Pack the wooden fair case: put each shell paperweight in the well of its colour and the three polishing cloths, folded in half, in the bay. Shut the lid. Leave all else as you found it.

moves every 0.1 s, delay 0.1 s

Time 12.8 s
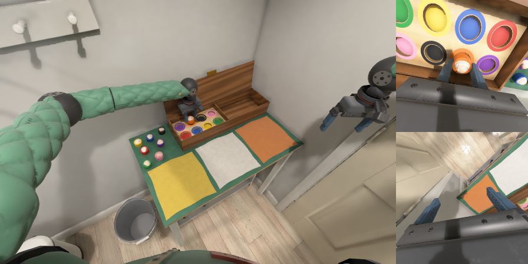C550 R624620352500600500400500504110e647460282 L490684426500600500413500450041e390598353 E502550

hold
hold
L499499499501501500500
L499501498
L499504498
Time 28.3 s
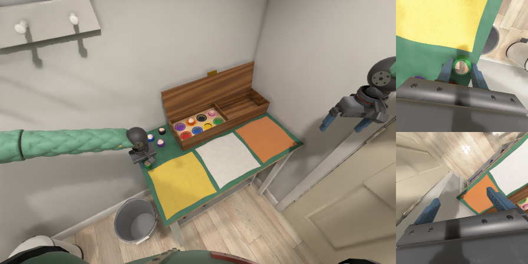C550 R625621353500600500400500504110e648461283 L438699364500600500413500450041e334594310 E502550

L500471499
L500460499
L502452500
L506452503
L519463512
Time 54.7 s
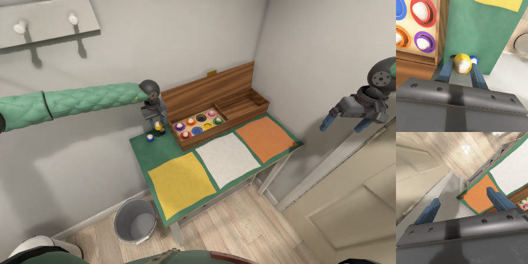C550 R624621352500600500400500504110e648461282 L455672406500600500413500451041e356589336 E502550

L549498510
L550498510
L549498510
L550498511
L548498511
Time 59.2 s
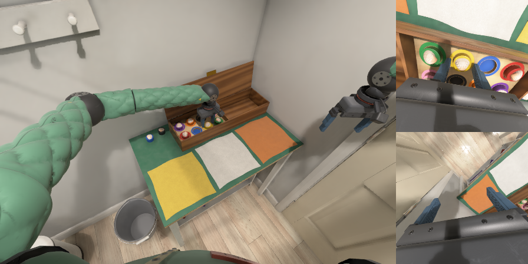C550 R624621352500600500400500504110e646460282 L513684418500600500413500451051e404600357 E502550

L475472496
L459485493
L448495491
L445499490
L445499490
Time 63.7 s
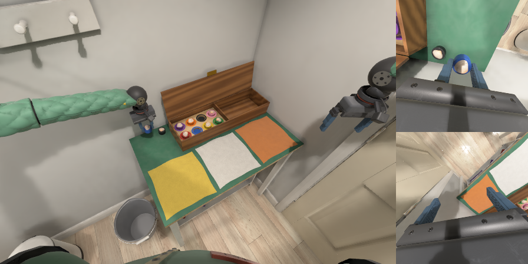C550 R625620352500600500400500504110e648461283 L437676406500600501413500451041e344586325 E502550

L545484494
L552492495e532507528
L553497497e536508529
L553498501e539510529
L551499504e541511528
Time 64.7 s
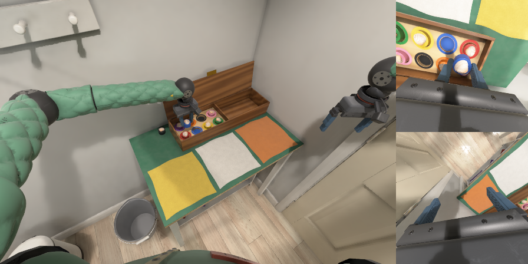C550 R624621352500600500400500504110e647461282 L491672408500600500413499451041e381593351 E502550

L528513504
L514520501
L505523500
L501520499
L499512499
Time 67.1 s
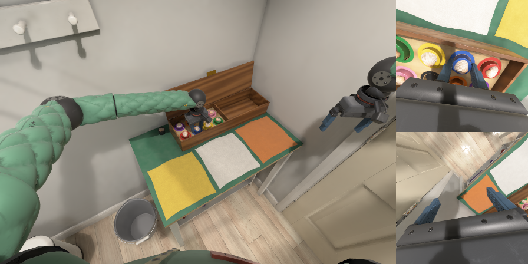C550 R624621352500600500400500504110e647461282 L499688409500600500413500451041e390601352 E502550

hold
hold
L499498499500500500510
hold
hold
hold
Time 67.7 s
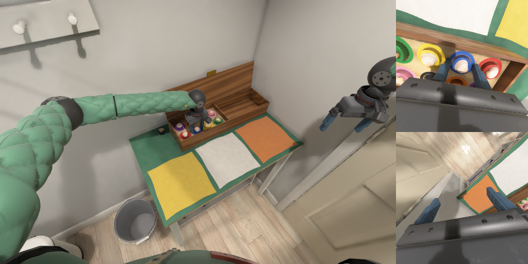C550 R624621352500600500400500504110e647461282 L499688409500600500413500451051e390601352 E502550

L499495499
L499488499
L496479499
L492472498501501500500
L485474497503505500500
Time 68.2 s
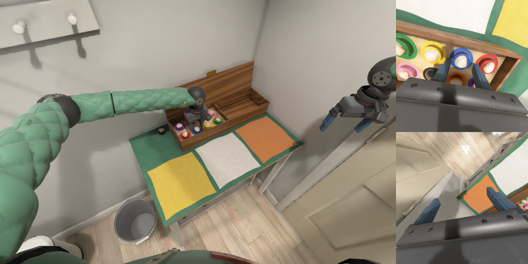C550 R624621352500600500400500504110e647461282 L497680409500600501413500451051e387597352 E502550

L476483496506510501500
L469492495507513502500
L465496494508514503500
L465498494509514503500
L464498495509514502500
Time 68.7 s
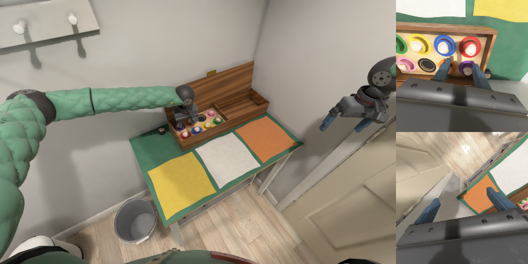C550 R624621352500600500400500504110e647461282 L482676407498599515404502473051e371591346 E502550

L465498495508514502500
L465497496508514502500
L465498500508515502500
L463499506508515502500
L464500513507514501500
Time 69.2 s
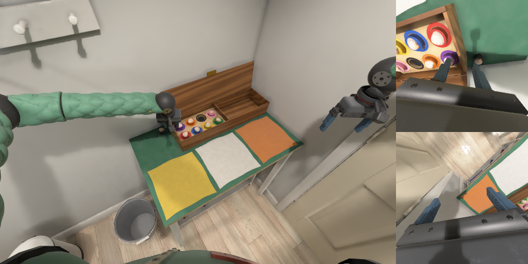C550 R624621352500600500400500504110e648461283 L463675408501595530400500501051e354585336 E502550

L464503522507514500500
L468508524506513499500
L477515519504510499500
L485522512502505500500
L493528505501502500500
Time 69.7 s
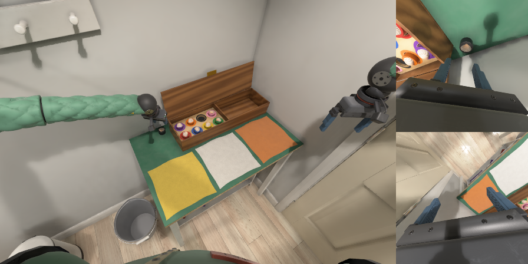C550 R625621352500600500400500504110e648461283 L449682418508592538402500521051e348585330 E502550

L498530501
L499531499
L499527499
L500521498e511511506
L500513498
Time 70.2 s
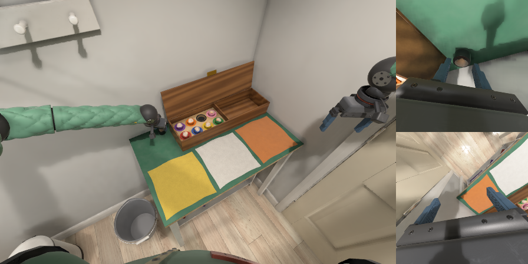C550 R625621352500600500400500504110e648461282 L448698419508592538402500521051e351592330 E502550

L500505499
hold
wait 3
L499498499500500500484
hold
hold
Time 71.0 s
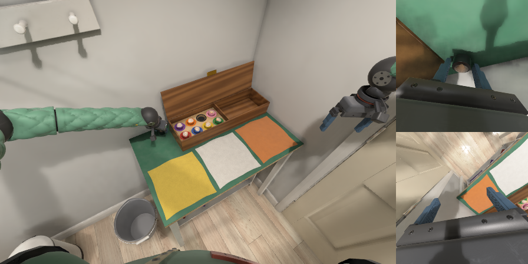C550 R625620352500600500400500504110e648461282 L448699419508592538402500521051e351593331 E502550

hold
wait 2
L500498499
L500492498
L499484498
L499474497
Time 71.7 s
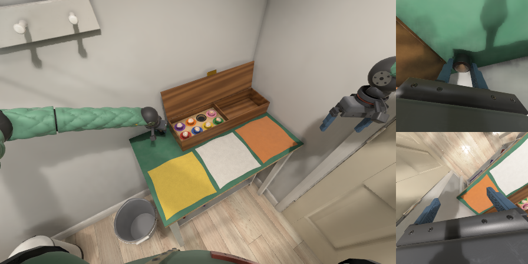C550 R625620352500600500400500504110e648461282 L448697418508592538402500521041e350591330 E502550

L499465495
L499456495
L500453494500499500500
L509460492500496500500
L520471491500492500500
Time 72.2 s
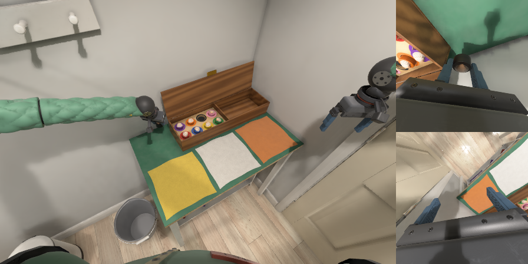C550 R625620352500600500400500504110e648461283 L448677416508592538402500520041e345582329 E502550

L532484492500488500500e523504521
L540493493500485500500e533510527
L544498499500485500500e540514530
L544499506500486500500
L543498514500488500500
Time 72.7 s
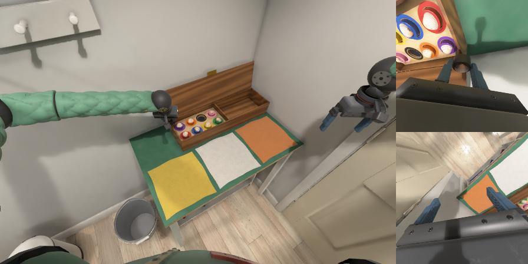C550 R624621352500600500400500504110e648461283 L468671414498592539400500496041e361586341 E502550

L542498520501489500500
L540498522501489500500
L541499522500490500500
L540498522500490500500
L539499522501490500500
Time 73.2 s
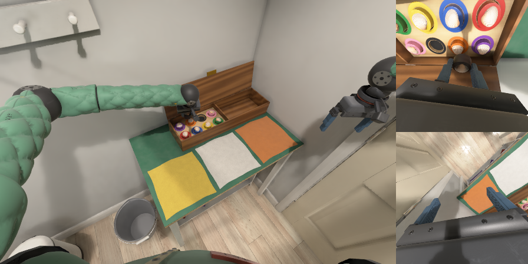C550 R624620352500600500400500504110e647461282 L491671425490592537403500475041e387591354 E502550

L533505518501491500500
L525511513501493500500
L513518508
L505522503
L500521500500500499500
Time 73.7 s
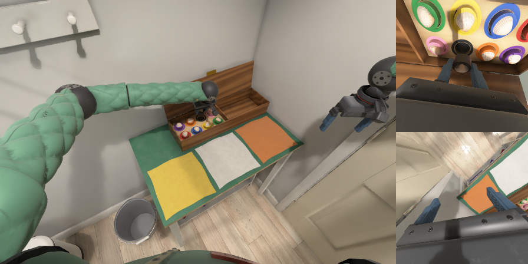C550 R624620352500600500400500504110e646460282 L505678433485592536407499463041e402597358 E502550

L499514499
L499508499
hold
hold
hold
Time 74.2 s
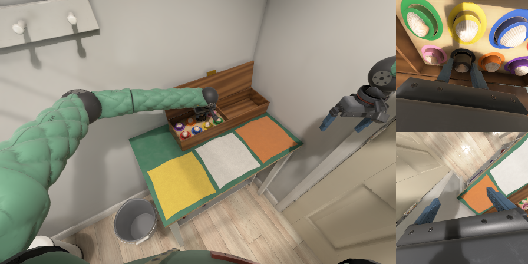C550 R624620352500600500400500504110e647460282 L505684434486592536407500463041e404599358 E502550

hold
L498499498
L498500498
L499503499
L499506499
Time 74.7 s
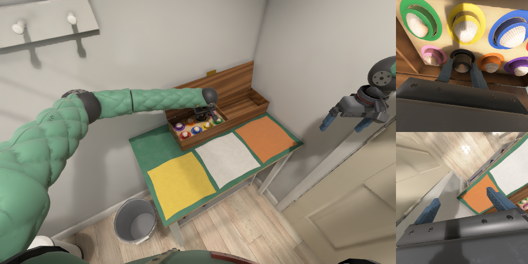C550 R624620352500600500400500504110e647460282 L505685433486592536407500463041e404599358 E502550

L499506499
L499503499
L500500499
hold
L499498499
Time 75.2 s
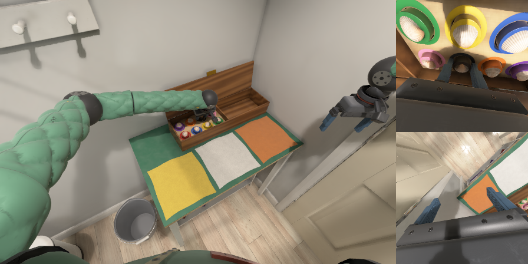C550 R624620352500600500400500504110e647460282 L505688433486592536407500463041e405601357 E502550

hold
L499498499500500500510
L499498499500500500508
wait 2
L499498499
L500492498
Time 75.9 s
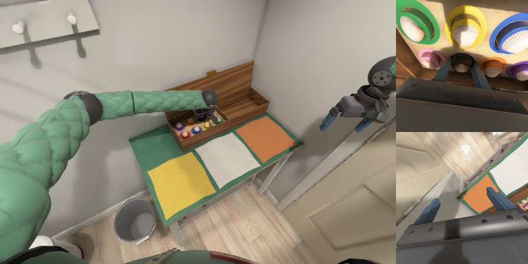C550 R624620352500600500400500504110e647460282 L505687433486592536407500463049e404600357 E502550

L501484496
L501474492
L501468488500499500500
L500473485499494499500
L499483483497489498500
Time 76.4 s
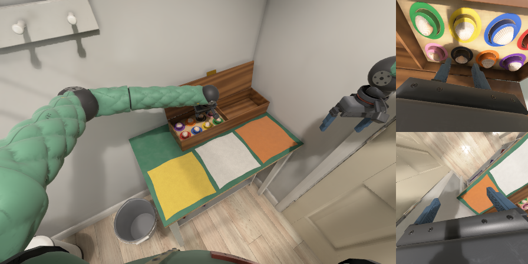C550 R624620352500600500400500504110e647460282 L506676430485592536408500461049e401595358 E502550

L498491482496486497500
L497494481497485496500
L496496479497484496500
L496495478496484496500
L497495477496485497500e501514494
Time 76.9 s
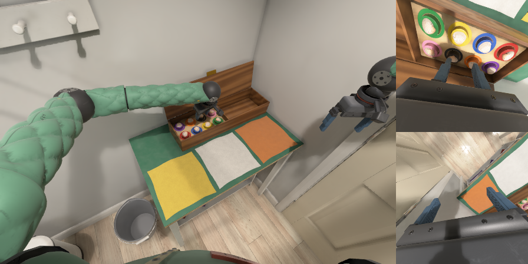C550 R624620352500600500400500504110e647460282 L505672420483595526422503438049e398599356 E502550

L497496477496485497500e500514494
L497497477497484496500
L497497478497484496500
L497497478496485497500
L497497478496484497500
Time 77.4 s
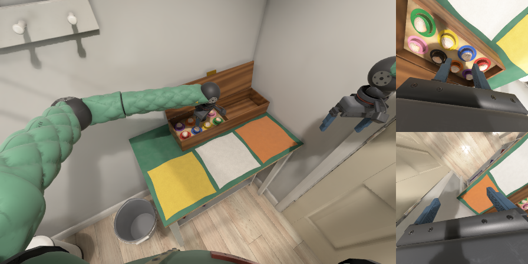C550 R624620352500600500400500504110e647460282 L504671408484598514444503417049e395605353 E502550

L497498476496484496500
L498498477497485496500
L498499475498485497500
L498498474499484497500
L497500473500484497500
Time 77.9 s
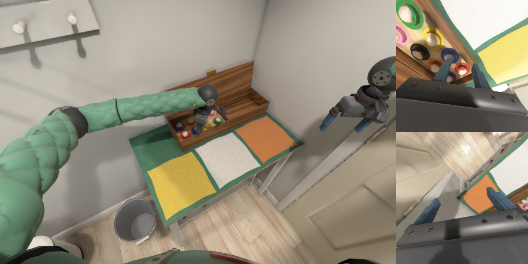C550 R624620352500600500400500504110e647461282 L503670395487599505471501404049e391611348 E502550

L497501472500483497500
L498501472500483497500
L499501473500484497500
L499502472500484498500
L498502472500484498500e497518486
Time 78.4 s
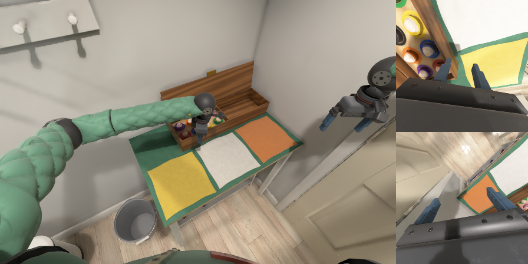C550 R624620352500600500400500504110e647461283 L502671381492600502502502400049e386619341 E502550

L498502472500484497500
L499502472500484497500
L499502472500484497500
L498503472500484497500
L498503474500485498500
